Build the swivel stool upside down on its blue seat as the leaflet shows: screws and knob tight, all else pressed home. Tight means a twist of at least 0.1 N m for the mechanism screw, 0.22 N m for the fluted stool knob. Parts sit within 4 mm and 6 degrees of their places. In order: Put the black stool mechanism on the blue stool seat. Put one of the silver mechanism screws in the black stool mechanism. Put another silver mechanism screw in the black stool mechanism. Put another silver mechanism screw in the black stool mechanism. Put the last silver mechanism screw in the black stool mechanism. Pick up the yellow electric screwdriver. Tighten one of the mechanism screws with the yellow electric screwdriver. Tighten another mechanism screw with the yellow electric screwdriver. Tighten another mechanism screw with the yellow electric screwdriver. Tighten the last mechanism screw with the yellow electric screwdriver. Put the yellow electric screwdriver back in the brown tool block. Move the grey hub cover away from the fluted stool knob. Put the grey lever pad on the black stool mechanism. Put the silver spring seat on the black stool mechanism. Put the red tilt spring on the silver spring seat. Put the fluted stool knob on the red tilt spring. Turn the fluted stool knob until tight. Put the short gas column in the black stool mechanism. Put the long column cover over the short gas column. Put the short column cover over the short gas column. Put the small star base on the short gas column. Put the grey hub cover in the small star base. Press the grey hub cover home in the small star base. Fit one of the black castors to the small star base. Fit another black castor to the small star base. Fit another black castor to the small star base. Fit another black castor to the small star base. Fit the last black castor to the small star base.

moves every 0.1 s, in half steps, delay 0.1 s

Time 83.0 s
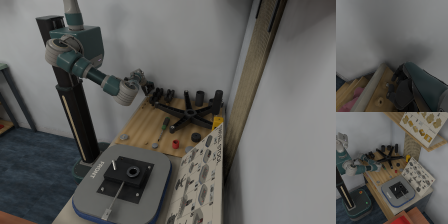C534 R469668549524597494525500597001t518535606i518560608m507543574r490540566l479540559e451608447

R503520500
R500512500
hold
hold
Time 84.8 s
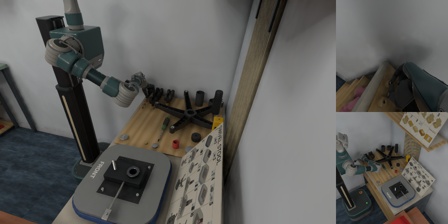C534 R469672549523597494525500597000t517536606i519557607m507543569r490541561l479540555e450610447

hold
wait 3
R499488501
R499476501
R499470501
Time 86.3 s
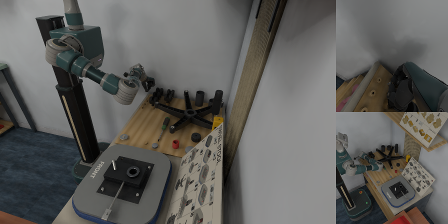C534 R470656542522597493532500595000t517536606i519557607m507543569r490541560l479540555e453603440

R498486394501528501500e464498409
R494492393501528501500m500500499e454500408
R488496393501528501500t500503499l500501499e447498410
R485496393501530501500m500501498r499501499l500501498e441494413
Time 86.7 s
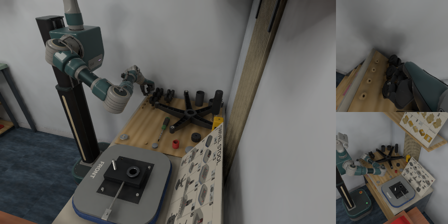C534 R470653520520598491550498587000t517536606i519557607m507544568r490541560l479540555e445602420

R485496393500530503500t501504498i501497499m500501498r499501498
R488496393499528501500m500501498
R488496393499528501500m500500498r500501498l500500499
R488496393501528501500
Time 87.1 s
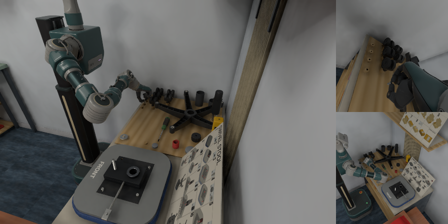C534 R468652499516598488565498576000t517537606i519557608m507544566r490542559l478541554e431600402

R488496393501528501500e415468430
R488496393501528501500e414462437
R488496393501528501500e410458444
R488496393500530503500
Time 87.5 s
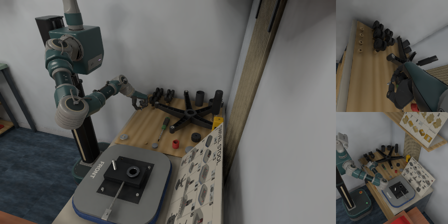C534 R465651476513598487580498560000t518537606i519557608m507544565r490542558l478541553e413594387

R488496393500530503500
R487496395501528501500
R487494392500528500500
R487494392500528500500
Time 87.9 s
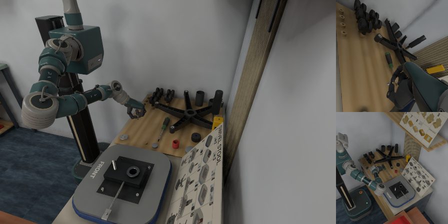C534 R462650449508599485592498540000t518537606i519557608m507544565r490542558l478541553e393586378

R488496393501528501500
R488496393501528501500
R487494392501530501500
R484494392501530501500
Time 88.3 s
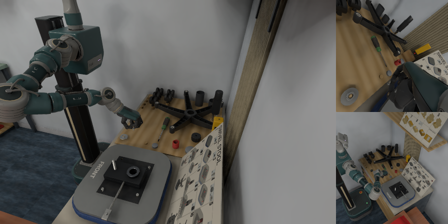C534 R460649426504599485598499520000t518537606i519557608m507544565r490542558l478541553e375576375

R481494395501528501500
R474496397500528503500
R470500404500526503500t500503499
R475522429500520500500t500502499i500498499l501500500
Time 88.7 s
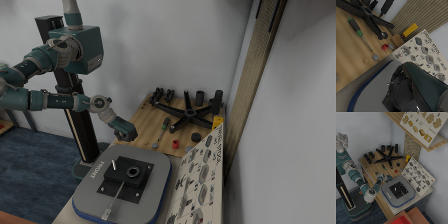C534 R455649403499599486600500498000t518537606i519557608m507544565r490542558l478541553e363568376

R483544458500512500500m500500502r500500501l501500501
R491550484500506500500r500499502
R497542497m500500502
R497524503m500500502l500500501
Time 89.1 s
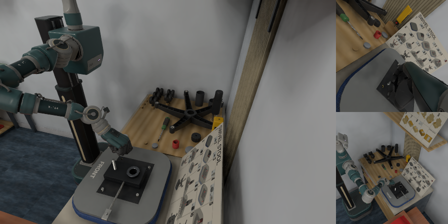C534 R451656392497599487599501488000t518537606i519557608m507544566r490542559l479541553e360567376

hold
hold
hold
hold
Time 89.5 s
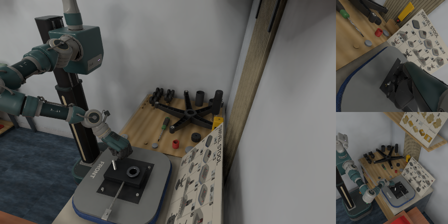C534 R451659392498599487599501488000t518537606i519557608m507544568r490541560l478541554e361568376

hold
R500500503
hold
hold
R499498501
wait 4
R496502502
R495504503
R495506503497500500500
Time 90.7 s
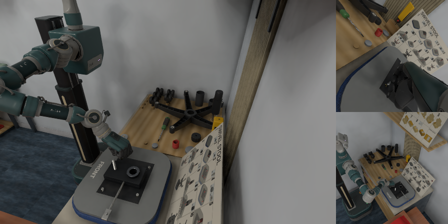C534 R451659392498599487599501488000t518537606i519557608m507544568r490541560l478541554e361568376

R495504503
R497502503
R499502501
hold
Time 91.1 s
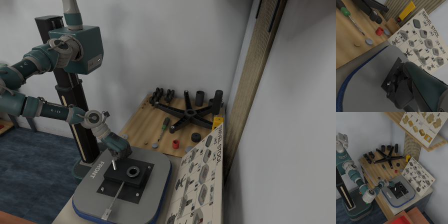C534 R450661392498599486599501488000t518537606i519557608m507544568r490541560l478541554e361569376

R500502503
R500502503
R499502501
R497502503
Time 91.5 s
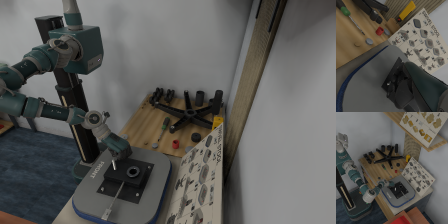C534 R451661392498599486599501488000t518537606i519557608m507544568r490541560l478541554e362569376

R499504504
R499504504
R500504503
R499504501
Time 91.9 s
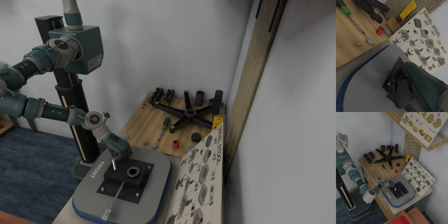C534 R451662392498599486599501488000t518537606i519557608m507544568r490541560l478541554e362569376

hold
R499498501r500500501
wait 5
Rt500502499
R500498503t500501500i500499500
R500494503t500499500i500501500
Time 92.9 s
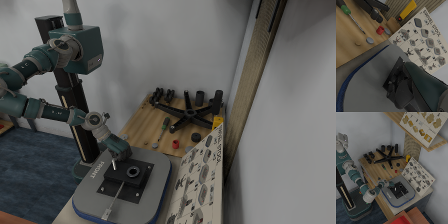C534 R450663392498599486599501488000t518536606i519557608m507544568r490541560l478541554e362570376

R500474503
R504448504t500499500
R522426509i500502500m500500503r500500502l500500502
R542418513503502500500m500499504r500499503
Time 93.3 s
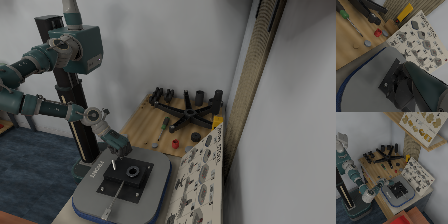C534 R451657392498599486599501488000t518535606i519557608m507544568r490541560l478541554e361568376

R568428517i499501500m500499505r500498503
R586442523503504500500r500499503l500500502
R596448524504504498500
R596450524504504498500
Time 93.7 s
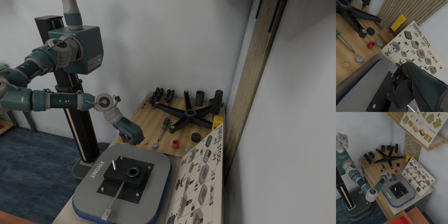C534 R467641396498599488599501485001t517535606i518559608m507543573r490540564l478541557e367570375

R595450526503504500500r500500501
R595450526503504500500l501499501e590516505
R595450526504504498500
R595450526503504497500
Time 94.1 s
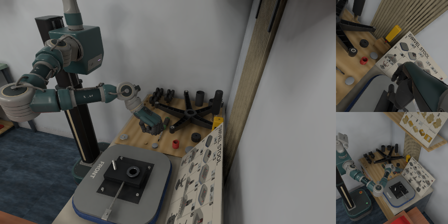C534 R488631400497600491598501483001t518535606i518559608m507543574r490540566l478540558e387576375

R595450526503504497500l500499501
R593450524501504499500
R593450524503504500500
R595450526504506498500e590484537
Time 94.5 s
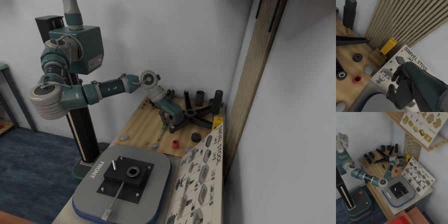C534 R509621405498600493598501480001t518535606i518559608m507543574r490540566l478539559e407577380

R595452526e587482543
R593450524503504497500e585482549
R593450524503504497500
R593450524503504497500
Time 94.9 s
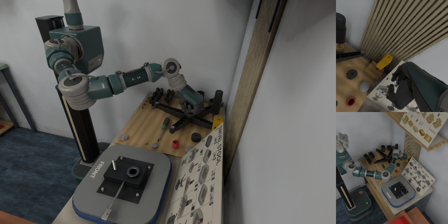C534 R530611410498600497597501477001t518535606i518559608m507543574r490540566l478539560e426574389

R593452524501504499500
R591456525501504499500
R579476522503504497500
R562504518
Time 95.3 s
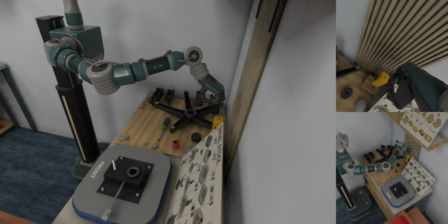C534 R550601415498600499597501474001t518535606i518559608m507543574r490540566l478539560e444568405

R533530508500502497500
R510540501
R499530499
hold
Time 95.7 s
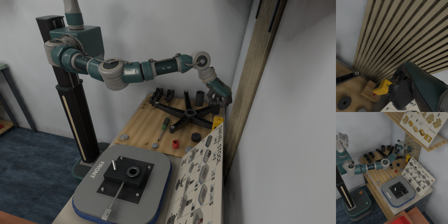C534 R556606417499600500596501473001t518535606i518559608m507543574r490540566l478539560e451568414

hold
hold
hold
hold
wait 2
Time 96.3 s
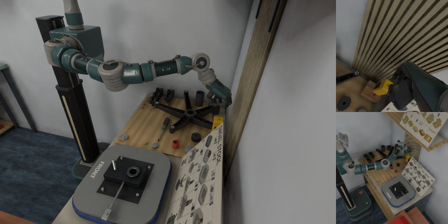C534 R557608416499600499596500473001t518535606i518559608m507543574r490540566l478539560e451569414

R495498503
hold
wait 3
Rt500497505i499505507m499500505r500500501
Rt500484515i497519516m499502520r500499514l501499504
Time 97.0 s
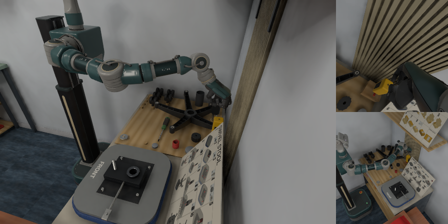C534 R556608416499600499596500473001t518535606i518559608m507543574r490540566l478539560e450569413

Rt501470518i499534516m497523542r498511539l501501526
Rt499460511i501537508m497555545r497546553l497524546
Rt499470502i504523501m497553528r496563539l492560538
Rt497483498i505510499m501536508r499553515l492562515
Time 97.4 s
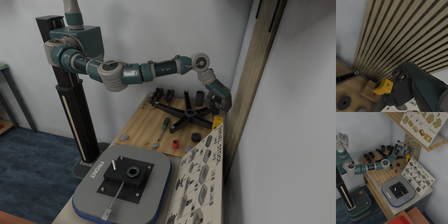C534 R556608416499600499596500473043t518512624i516587626m504554608r489543595l480537577e450569413

Rt498493498i503505499m501518500r501522500l496537498
Rm501509500r501510498l500512495
Rl501505497
hold
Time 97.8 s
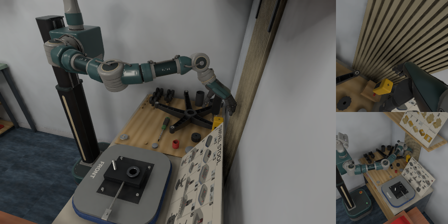C534 R556608416499600499596500473096t515488623i521605624m504605626r487603622l472600605e450569413

hold
hold
hold
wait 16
R503508500t500510502i500495501m500495500r500495500l500495503
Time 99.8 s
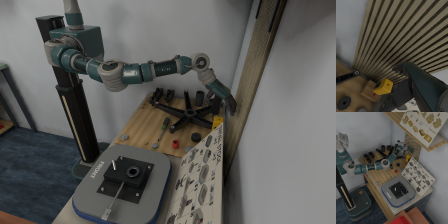C534 R556608416499600499596500473096t515488623i521605624m504606626r487607622l473603603e450569413

R508518497500502500500t500516502i500489501m500490500r500489500l500491505
R510524495t500516501i500489500m500489500r500488500l500490505
R508524497t500511500i500493499m500489500r500488500l500490503
R507528495t500503499i500492499m500489499r500489500l500497501
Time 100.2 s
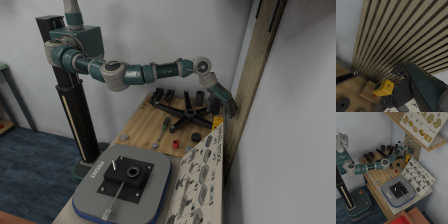C534 R558612415499600500596501472075t515504625i521592626m504596626r487595622l472593608e452570416

R505534497499500499500t500503500i500496500m500495500r500495500l500497501
R503544500i501495500m500495500r500496500
R499552501t500506500i500499500m500500501
R497554503t500501500i500498500m500498500l500502499
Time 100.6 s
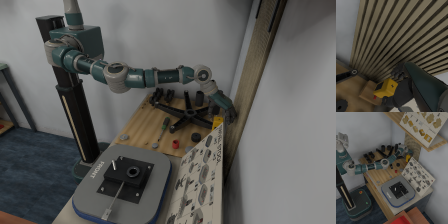C534 R560620414499600499596500472064t515508624i521587625m504587625r487587622l473587610e453574418

R496548502t500503500i500498500l500501499
R496538502t500498500i500499500e503510508
R497526503m500499500e505504510
R497510503
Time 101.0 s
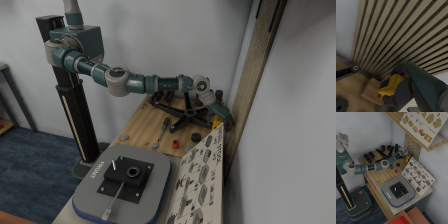C534 R560630414499600499596500472061t515509624i521585625m504586625r487586622l474584610e453578419

R496504504
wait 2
Rt500503500i500497500m500497500r500497500
Rt500505500i500495500m500495500r500495500l499502499
Rt500505500i500495500m500495500r500495500l499502499
